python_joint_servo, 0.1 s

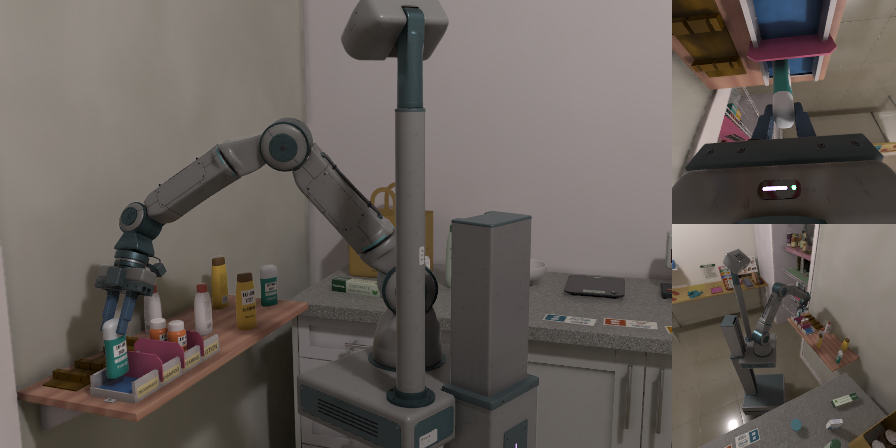R joints -50 33 -9 90 41 55 -95, 420 476 1065, -20 44 -88, -92 -40 0, 28. Torso joints 572. Base. Camera -866 1088 1501, 71 -68 -17, -69 -72 -2
arm.servo_j([-0.866, 0.582, -0.164, 1.572, 0.715, 0.957, -1.662])
arm.gripper.move(0.028)
torso.move(0.572)
base.move(0.000, 0.000, 0.000)

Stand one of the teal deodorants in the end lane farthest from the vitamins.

arm.servo_j([-0.859, 0.600, -0.152, 1.588, 0.726, 0.927, -1.683])
arm.gripper.move(0.018)
